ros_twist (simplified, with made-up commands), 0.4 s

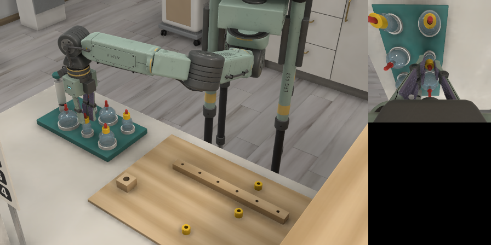R 565 -419 92, 0 -1 -100, 94 -34 1, 19. Camera 1576 190 883, -78 -23 -58, -28 96 0

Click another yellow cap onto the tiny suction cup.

twist: {linear: {x: -0.002, y: -0.001, z: 0.032}, angular: {x: 0.00, y: 0.00, z: 0.00}}
gripper: {position: 0.000}
